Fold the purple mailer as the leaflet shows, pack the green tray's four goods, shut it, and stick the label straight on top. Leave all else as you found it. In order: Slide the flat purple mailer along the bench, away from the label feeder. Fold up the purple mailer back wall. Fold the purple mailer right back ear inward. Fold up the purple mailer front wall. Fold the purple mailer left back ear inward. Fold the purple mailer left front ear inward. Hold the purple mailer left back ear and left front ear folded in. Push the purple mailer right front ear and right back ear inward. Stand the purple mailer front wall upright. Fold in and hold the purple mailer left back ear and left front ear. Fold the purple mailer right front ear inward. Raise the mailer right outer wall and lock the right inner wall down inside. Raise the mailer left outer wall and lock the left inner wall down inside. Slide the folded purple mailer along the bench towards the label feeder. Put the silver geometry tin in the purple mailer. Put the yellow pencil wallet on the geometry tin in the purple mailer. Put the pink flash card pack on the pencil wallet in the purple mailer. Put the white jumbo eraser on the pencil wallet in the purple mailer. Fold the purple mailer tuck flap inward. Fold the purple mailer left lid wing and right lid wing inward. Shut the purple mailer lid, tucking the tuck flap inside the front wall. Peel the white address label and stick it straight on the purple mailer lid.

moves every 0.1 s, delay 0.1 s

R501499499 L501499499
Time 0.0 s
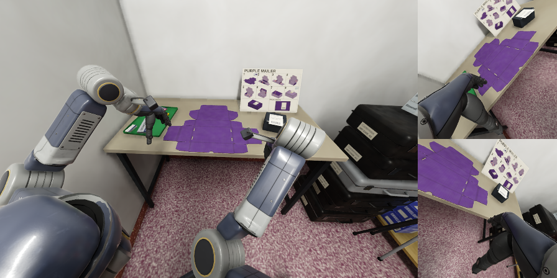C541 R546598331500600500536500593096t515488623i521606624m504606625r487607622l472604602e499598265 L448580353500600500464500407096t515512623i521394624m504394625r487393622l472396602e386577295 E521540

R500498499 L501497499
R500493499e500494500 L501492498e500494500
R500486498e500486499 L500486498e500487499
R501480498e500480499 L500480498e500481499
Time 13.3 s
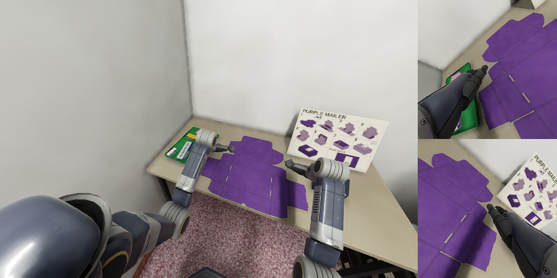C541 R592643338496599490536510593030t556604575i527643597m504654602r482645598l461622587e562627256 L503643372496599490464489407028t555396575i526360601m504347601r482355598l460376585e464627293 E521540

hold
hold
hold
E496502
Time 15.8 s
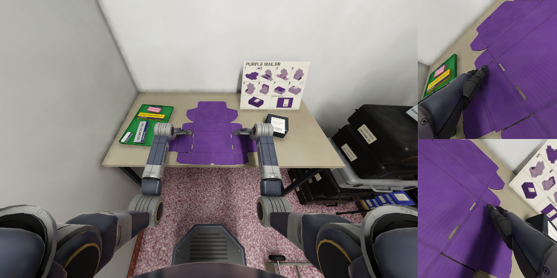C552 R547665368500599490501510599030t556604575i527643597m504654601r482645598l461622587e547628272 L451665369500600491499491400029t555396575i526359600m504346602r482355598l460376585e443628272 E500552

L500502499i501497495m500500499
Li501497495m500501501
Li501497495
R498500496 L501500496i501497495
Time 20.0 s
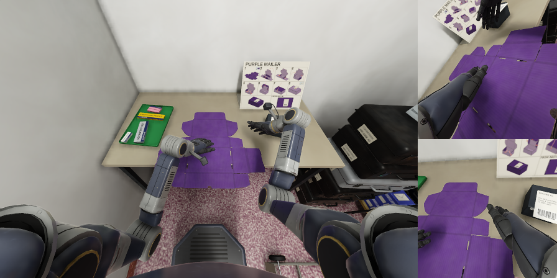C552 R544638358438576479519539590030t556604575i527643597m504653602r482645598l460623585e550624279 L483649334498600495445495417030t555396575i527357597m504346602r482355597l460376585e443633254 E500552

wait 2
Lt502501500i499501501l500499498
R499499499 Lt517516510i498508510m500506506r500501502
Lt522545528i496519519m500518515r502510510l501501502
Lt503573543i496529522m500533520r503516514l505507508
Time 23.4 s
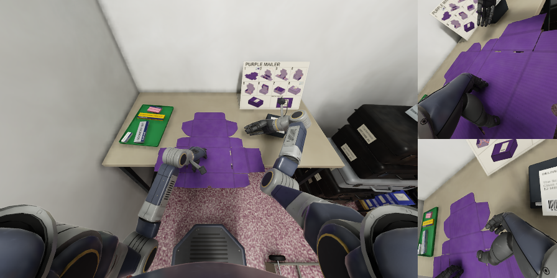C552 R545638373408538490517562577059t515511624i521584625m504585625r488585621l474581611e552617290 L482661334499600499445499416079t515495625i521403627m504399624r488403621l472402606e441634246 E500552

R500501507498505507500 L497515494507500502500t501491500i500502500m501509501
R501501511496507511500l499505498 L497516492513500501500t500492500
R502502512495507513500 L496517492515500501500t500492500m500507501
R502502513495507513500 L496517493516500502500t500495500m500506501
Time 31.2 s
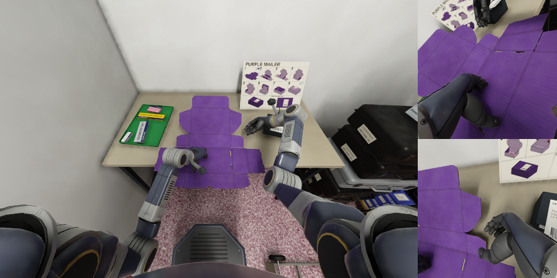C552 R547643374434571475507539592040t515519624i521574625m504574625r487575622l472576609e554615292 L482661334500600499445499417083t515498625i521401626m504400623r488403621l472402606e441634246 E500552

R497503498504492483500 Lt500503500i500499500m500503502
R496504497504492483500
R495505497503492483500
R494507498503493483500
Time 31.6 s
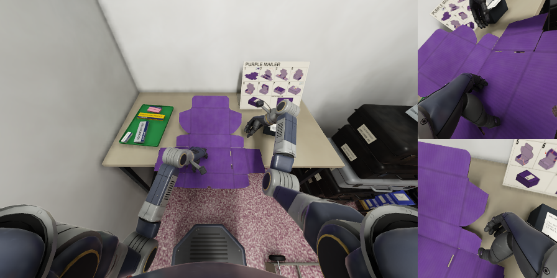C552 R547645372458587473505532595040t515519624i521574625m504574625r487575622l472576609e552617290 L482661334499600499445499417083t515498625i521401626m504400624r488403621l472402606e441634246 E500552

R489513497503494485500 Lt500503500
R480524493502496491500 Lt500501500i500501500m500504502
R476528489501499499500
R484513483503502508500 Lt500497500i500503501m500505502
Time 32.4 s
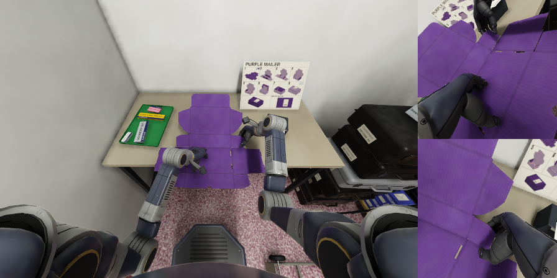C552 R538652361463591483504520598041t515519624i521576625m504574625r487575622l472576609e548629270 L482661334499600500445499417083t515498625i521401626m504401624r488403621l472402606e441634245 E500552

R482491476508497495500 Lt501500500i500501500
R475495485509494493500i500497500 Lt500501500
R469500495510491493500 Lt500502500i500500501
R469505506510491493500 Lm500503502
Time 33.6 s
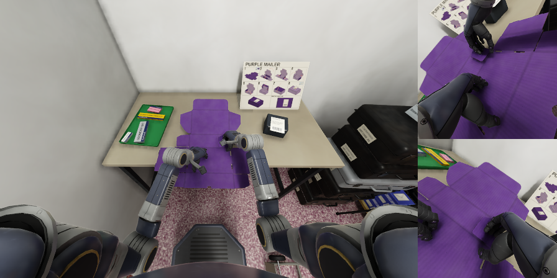C552 R518656360481598507484490598040t515519624i521573625m504574625r487575622l472576609e545632258 L482661334499600499445499416082t515498625i521401626m505400624r488403621l472402606e441634246 E500552

Lt500492500i500505501m500507502
R500499500i500502500 Lt500494501m500506502
Lt500496501i500504501
Ri500502500 Lt500498500i500502500
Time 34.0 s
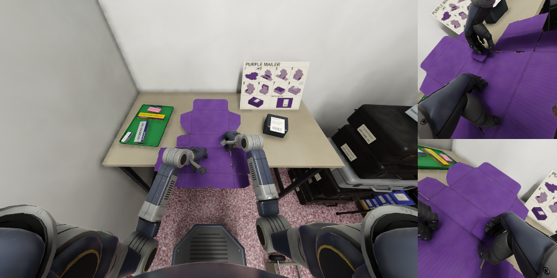C552 R518656360481598507484490598040t515519624i521574626m504574625r487575622l472576609e545632258 L482661334499600499445499416082t515497625i521401626m505400624r488403621l472402606e441634246 E500552

R500500500 Lt500496500i500503500
Lt500492500i500505501m500507502
Rt500499500i500503500m500502500r500502500l500502500 Lt500495501i500504501m500506502
R510492495497502501500t500495500i500507499m500505500r500505500l500506500 L496513496496502502500t500498500i500502500m499505501
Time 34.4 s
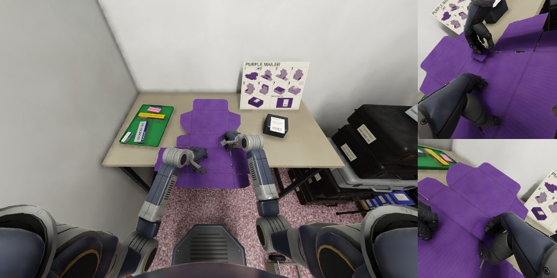C552 R518656360481598507485490598041t515519624i521575626m504575625r487575622l472577609e545632258 L482661334499600500445499416081t515497625i521401626m505400624r488403621l472402606e441634246 E500552

R524480489492505502500i499508499 L495513497496506502500t500499500
R530479490493502497500i499506499 L494513498496508502500
R526488495499495490500i500501500 L493513498496508502500t497500500i500501501m500504502
R522495495503490487500i500498501 L492513498496508502500t497501500m500503502
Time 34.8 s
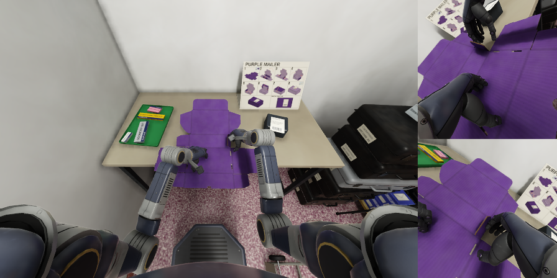C552 R529649356486599501485497599052t515514624i521582625m504579625r487579622l472582609e546632261 L481661335499600499437499422082t518498625i521401625m504401623r488403621l472402606e441634248 E500552

R519497490505488487500i500497501 L492513498496509503500t497502500i500500501
R514498475506487492500 L493513498497509503500
R510498458507487498500 L493513497496508502500t497499500i500502500
R504498449508487503500 L494513497496506502500t497494501i500505501m500505502
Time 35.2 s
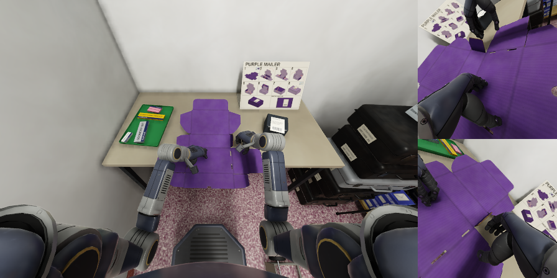C552 R536648345497600509466491594050t515514624i521580626m504579625r487580622l472582609e547634249 L480661336499600500428499430084t518499625i521400626m504401624r488403621l472402606e441634249 E500552

R497499450509487505500r500501500 Lt497488500i500508501m500507502
R489501454510488506500 L495513496496501503500t496489500i500507501
R485502458511488507500m500501500
R483502460511488508500 Lt498495500i500505501m500507501
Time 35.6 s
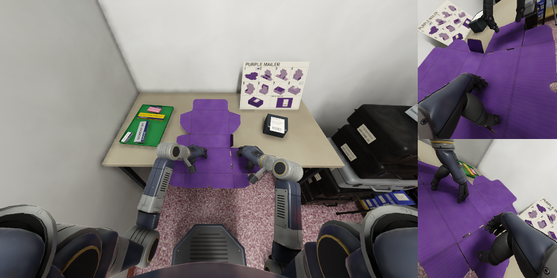C552 R533647326485596523451473583050t515514624i521579626m504579625r487580622l472582609e543631223 L479661336498600500427499432079t518495625i521402626m504400624r488403621l472402606e441634251 E500552

R482503460511488508500t500499500i500501500 Lt498499500i500503500m500506501
R482504461511488508500 Lt498502500i500501500m500505501
R483504463512488509500 Lt498504500
R484505471513491510500 Lt498505500i500500501m500504502
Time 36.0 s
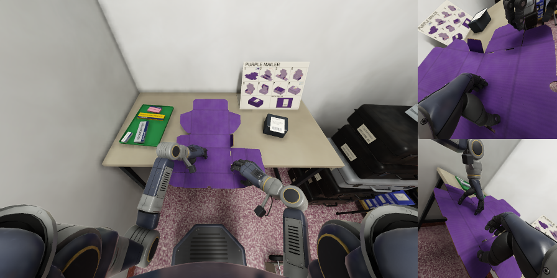C552 R525648309469588535442453567052t515513624i521580626m504580625r487580622l472582609e539622203 L479661336498600500427498432079t517494625i521401625m504400624r488403621l472402606e441634251 E500552

R487507480513495511500 Lt498506499
R489508487513497512500
R490509491513498513500 Lt499501500i500501500
R490510493513498513500 Lt499497501i500503500m500506502
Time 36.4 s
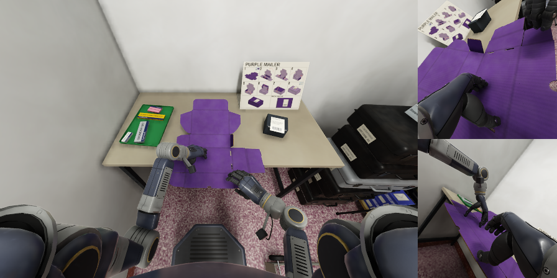C552 R519651302452573549449431552052t515513624i521580626m504580625r487580622l472582609e536617196 L479661336499600500426499432084t516499625i521401626m504399624r488403621l472402606e442634250 E500552

R490510493513498513500 Lt499498501i500502500
R490515495512499512500 Lt499498500
R489524498511499510500 Lt499494500i500504501m500507502
R485524512507499507500 Lt499489500i500507501m500508501
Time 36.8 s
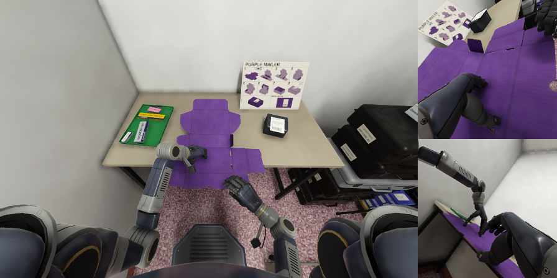C552 R514657300440553560462415537052t515513624i521580626m504580625r487580622l472582609e534619200 L479661336499600500426499432083t516498625i521401626m504399624r488403621l472402606e442634251 E500552

R483518530 Lt499491500i500506501
R487510528500500500500 Lt499493501i500505501m500507502
R494504513 Lt499497501i500503501
Lt499500500i500501500m500505501
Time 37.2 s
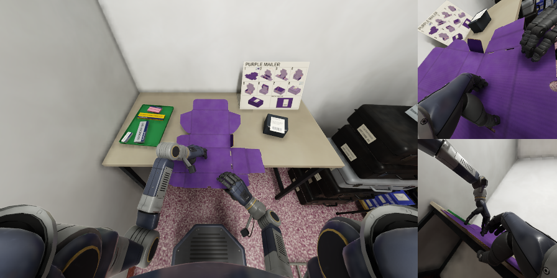C552 R509662309438550561465413535052t515513624i521580626m504580625r487580622l472582609e536624208 L479661336499600500426499432080t516496626i521402626m504400624r488403621l472402606e442634250 E500552

Lm500505501
R499500500t500498500i500501500m500502500r500502500l500502500 Lt499497500i500503501m500507502
R498496503496500496500t500496500i500504500m500504500r500504500l500504500
R497490507491501491500t500499500i500502500m500502500r500502500l501502500 Lt499500500i500502501m500506502
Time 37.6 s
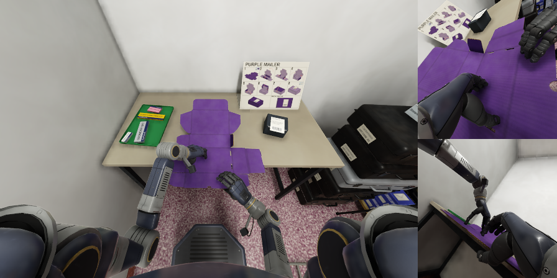C552 R509662310439553560463415537055t515512624i521582626m504582625r487582622l472585609e536624207 L479661336499600500426499432080t516496625i521402626m504399624r488403621l472402606e442634251 E500552

R496486508488502488500t500495500i500506500m500506500r500506500l501505500 Lt499501500
R496485508487503487500t500498500i500501500m500501500r500502500l500502500 Li500501500
R496485509487502487500t500493500i500507500m500507500r500507500l500504499 Lt499500500
R496486510487502488500t499498500i500502500m500502500r500502500 Li500502500
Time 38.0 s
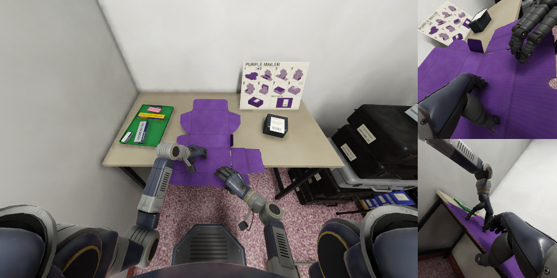C552 R508657312453573549450432553068t516503624i521586626m504586625r487587622l472588609e539622202 L479661336499600500427499432081t516496625i521401626m504400624r488403621l472402606e441634251 E500552

R497488512487503488500t499493500i500508500m500508500r500508500l500507497
R498489512487504488500t499499501i500503500m500503500r500503500l500503499
R498491513487505489500t499494500i500508500m500508500r500508500l500507497 Lt499501500i500501500
R499493515487505489500t498499501i500504500m500504500r500503500l500503499 Lm500505501
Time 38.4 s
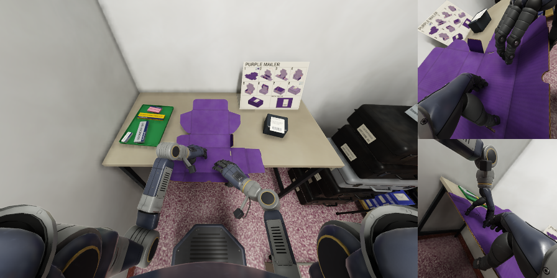C552 R508653317469588536443452567085t516493624i521594626m504593625r487594622l472595607e542624207 L479661336498600500427499432081t516496625i521402626m504400624r488403621l472402606e441634251 E500552

R500495516486505489500t498496500i500508500m500508500r500508500l500506497
R500497516486505489500t498501501i500503500m500504500r500504500l500503499 Lt499502499
R500500516485505489500t499499499i500506499m500507500r500508500l500505498 Lt500503499i500500501
R501502517485505489500t499501500i500505499m500506500r500506500l500504498
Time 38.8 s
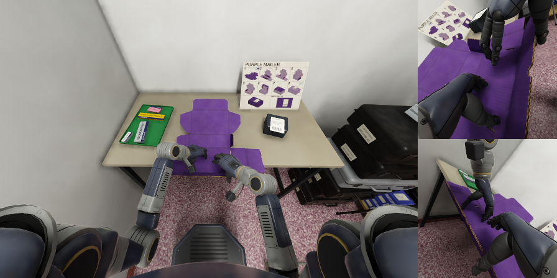C552 R509651323486597519443476579096t515484621i521599626m504601626r487602622l472601604e544631222 L479661336499600500427499432081t516496625i521401626m504399624r488403621l472402606e441634251 E500552

R502505517485505489500l500503498 Lt500504500m500504502
R503507515484504490500t499506502 Li500500499
R503509513484504490500t499507503m500501500 Lt499504500
R503510512484504490500t499508503 Lt499500500i500500499m500505501
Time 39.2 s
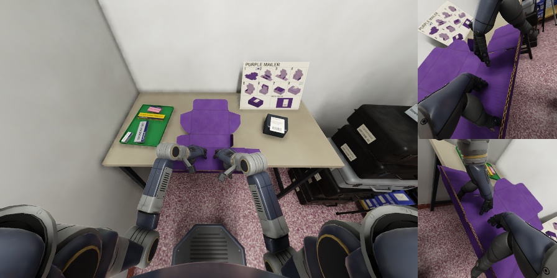C552 R511652328501600499447502585096t515482621i521605624m504606626r487606622l473601604e548634243 L479661336499600500427499432083t515498625i521402627m504399624r488403621l472402606e442634251 E500552

R503511511483503491500t499509503 Lt500495501i500502500m500506502
R503511510483503491500t498508503 Lt500489501i500505501m500508502
R502510507486503493500t498507502 Lt500486501i500506501m500509502
R502510503490502495500t498507502 Lt500483500i500507500
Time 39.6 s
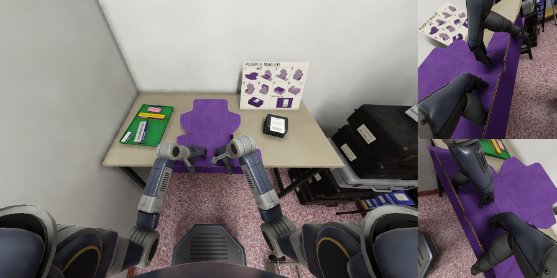C552 R512655331513596477454526585096t515485622i521606624m504606626r487606622l473601604e550632260 L479661336499600500426499432080t515497626i521404627m504400624r488403621l472402606e442634250 E500552

R501510500493500497500 Lt500482500i500508501m500510502
R501511498494499498500t500508503 Lt500485500i500507500m500509501
R501512497495499498500t501508503 Lt501490500i500504500
R501512496495500498500 Lt500496500i500501500m500507501
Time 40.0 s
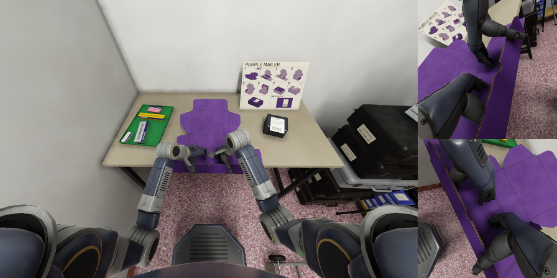C552 R512656332516594470456534583096t514488623i521606624m504606625r487606622l473601604e549631265 L479661336498600500426498432071t515489626i521407628m504401624r488403621l472402606e442634251 E500552

R501513495 Lt500501500i500499499m500505501
Rt501507502 Lt500505500i500498499m500504501
Lt500508500i500497499
Lt500509499i500496498m500503501
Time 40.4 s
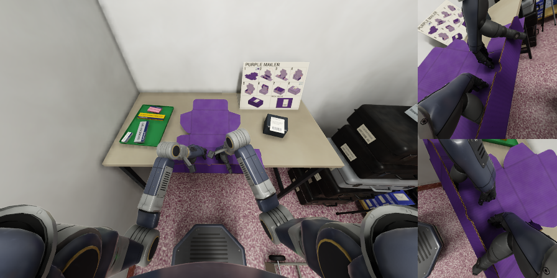C552 R512656332517594470456534583096t514486622i521606624m504606625r487606622l473601604e549631265 L479661337498600499426498432071t515489626i521405627m504401624r488403621l472402606e442634252 E500552

Rt502509503m500500501 Lt500510499
R499513495496505499500 L498507498t500510499m500502501
R495513495496512499500t502510503l499503498 L500497500t500506499i500493498m500504501r500502500l500501501
R495513495495511499500t503510503 L493489505498495502500t500501499i500501498m500507501r500505500l500504502
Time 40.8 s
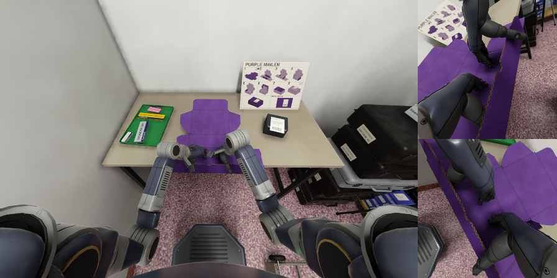C552 R511656331514594470463533587096t514489623i521606624m505605625r487606622l473601604e549631264 L479660336497600498426497432080t514498625i520404627m504402625r488403621l472403606e442633252 E500552

Rm499501502 L479483511500487500500t501498499i501504498m500507500r500507500l500505502
R500511494t503505501m499503502 L470480513501483499500t500490500i501507499m500512501r500512500l500509503
Rt502503501m499504502 L469481513502482499500t500494500i500509499m500512500r500512500l500510502
R500512494494501498500t502501500m499505501 L469482515501482499500t500488500i500512500m500512500r500512500l500514501
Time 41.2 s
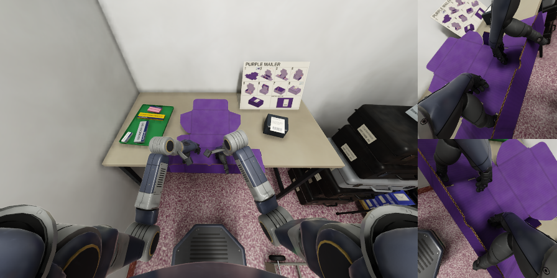C552 R511656331512595470467533589096t516493624i521606624m504604626r487606622l473601604e549631263 L469652341499600499443498418063t515491624i521411626m504416625r488416621l472413609e442633253 E500552

R501512494t501499500 L470484517500483499500t500490500i500512500m500506500r500505500
R501512494494500499500t501499500m499506500 L474489523496484500500t500496500i500506500m500505500r500505500l500503499
Rt501499500 L479496531492485500500t500498500i500505500m500504500l500501500
Rt501500500m500507500 L482499535490486500500i500501500m500501500r500503500
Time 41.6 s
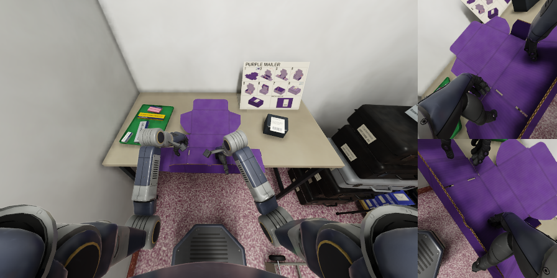C552 R511656331512595470468532589096t516489623i521606624m503604625r487606622l473601604e549631263 L457648351501600493465494406046t515484624i521422625m504424625r488424622l472422609e442631264 E500552

L482500536489486500500t501489498i500506499m500502499
Rt500501500 L482500535489486500500t500499500i500501500m500501500
Rm500508500 L482501535489486500500t501490499i500506500m500504500
Rm500509500 L484504534490486500500t500503501i500500501m500500501
